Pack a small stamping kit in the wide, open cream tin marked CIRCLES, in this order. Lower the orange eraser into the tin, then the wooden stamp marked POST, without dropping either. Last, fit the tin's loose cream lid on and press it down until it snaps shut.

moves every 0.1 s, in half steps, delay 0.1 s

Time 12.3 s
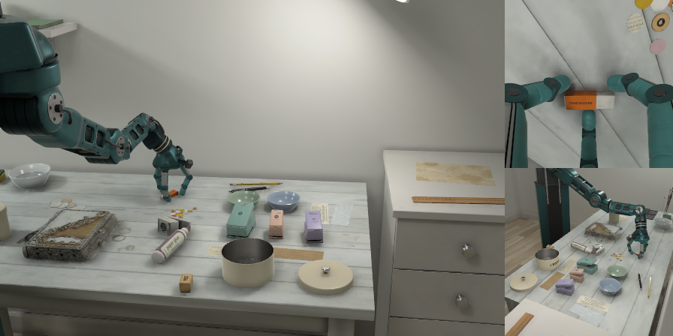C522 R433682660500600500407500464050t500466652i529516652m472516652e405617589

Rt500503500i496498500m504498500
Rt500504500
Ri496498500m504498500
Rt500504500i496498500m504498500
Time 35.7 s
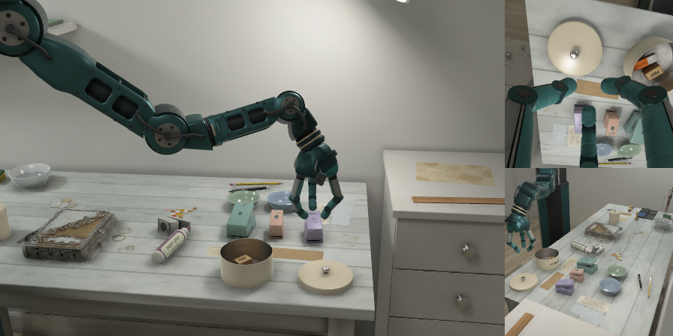C522 R536639539498600502411497545034t500475653i522513652m478513652e457586531

R534482494495482497500
R520490496
hold
R500500500501500498500
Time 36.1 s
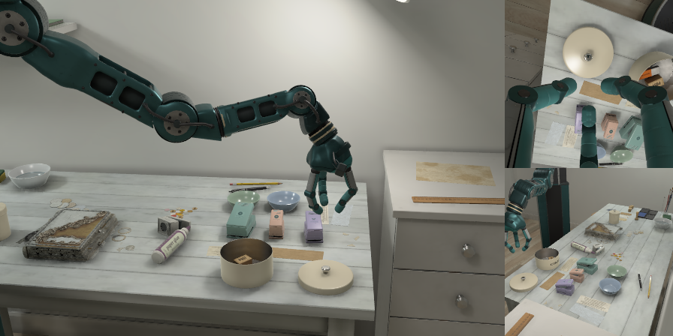C522 R541637538499600500407499537034t500475653i522513652m478513652e460582531

hold
hold
R500500500
R500508500e500508500
R500522500e500522500
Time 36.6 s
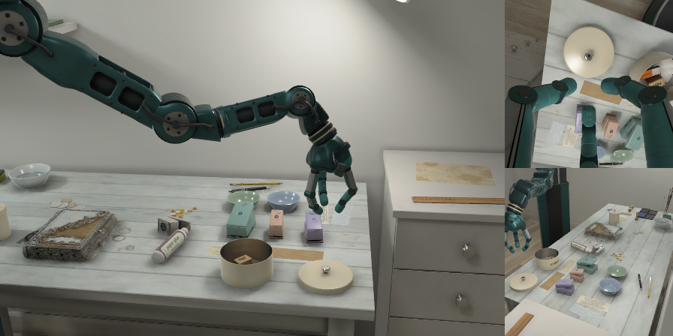C522 R541637538500600500407500537034t500475653i522513652m478513652e460582531

R500536500e500536500
R500548500e500542500
R500554500e500542500
R500548500e500540500
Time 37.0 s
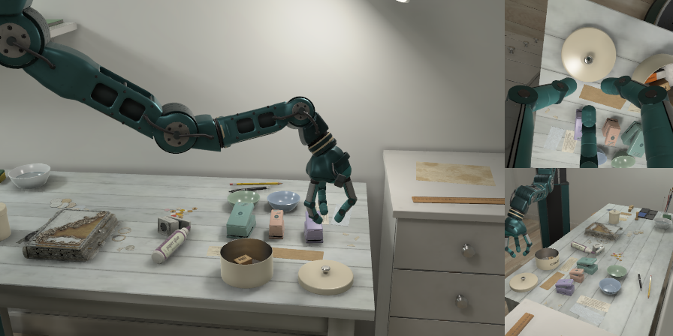C522 R541644538500600500407500537034t500475653i522513652m478513652e460589531

R500540500e500540500
R500536500e500540500
R500536500e500540500
R499540502e500540500
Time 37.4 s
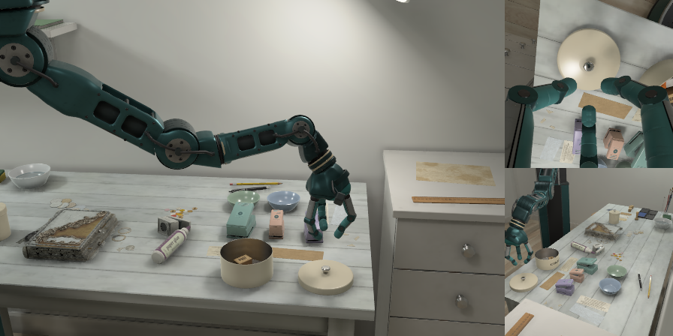C522 R541654538500600500407500537034t500475653i522513652m478513652e460597531

R499538502e500540500
R500536500e500540500
R500530500e500540500
R500518500e500530500
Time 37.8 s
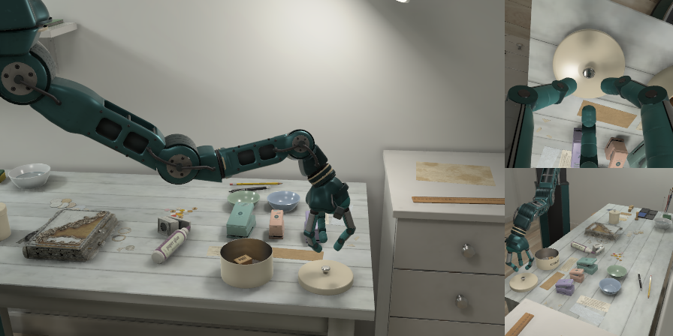C522 R541662538500600500407500537034t500475653i522513652m478513652e460606531

hold
hold
hold
hold
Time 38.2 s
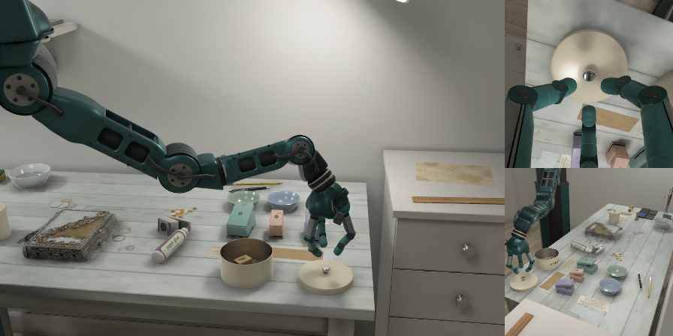C522 R541664538500600500407500537034t500475653i522513652m478513652e460610531

R500504500
R499520497
R498538495
R498548495
